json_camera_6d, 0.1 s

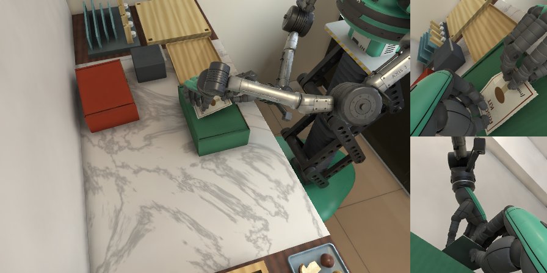R 62 -120 949, -95 33 0, -18 -54 -82, 0, tips 15 41 124, 21 52 126, 5 52 125, -12 49 121, -28 49 109. L -7 -96 928, -9 62 78, 29 77 -57, 6, tips 15 -36 124, 21 -57 125, 4 -57 125, -12 -58 121, -28 -60 109. Base. Camera 779, 0 -62 -79
{"right": {"position": [0.062, -0.120, 0.949], "rotation": [0.270, 0.776, -0.571, -0.182, -0.541, -0.821], "gripper": 0.000, "thumb": [0.015, 0.041, 0.124], "index": [0.021, 0.052, 0.126], "middle": [0.005, 0.052, 0.125], "ring": [-0.012, 0.049, 0.121], "little": [-0.028, 0.049, 0.109]}, "left": {"position": [-0.007, -0.096, 0.928], "rotation": [0.952, -0.174, 0.253, 0.292, 0.766, -0.572], "gripper": 0.006, "thumb": [0.015, -0.036, 0.124], "index": [0.021, -0.057, 0.125], "middle": [0.004, -0.057, 0.125], "ring": [-0.012, -0.058, 0.121], "little": [-0.028, -0.060, 0.109]}, "base": [0.000, 0.000, 0.000]}

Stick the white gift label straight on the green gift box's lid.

{"right": {"position": [0.062, -0.121, 0.948], "rotation": [0.270, 0.776, -0.570, -0.183, -0.540, -0.822], "gripper": 0.000, "thumb": [0.016, 0.049, 0.121], "index": [0.020, 0.045, 0.123], "middle": [0.004, 0.049, 0.124], "ring": [-0.012, 0.048, 0.120], "little": [-0.028, 0.049, 0.109]}, "left": {"position": [-0.009, -0.091, 0.946], "rotation": [0.952, -0.179, 0.247, 0.292, 0.767, -0.572], "gripper": 0.006, "thumb": [0.015, -0.037, 0.124], "index": [0.021, -0.058, 0.125], "middle": [0.004, -0.058, 0.125], "ring": [-0.012, -0.059, 0.121], "little": [-0.028, -0.060, 0.110]}, "base": [0.000, 0.000, 0.000]}
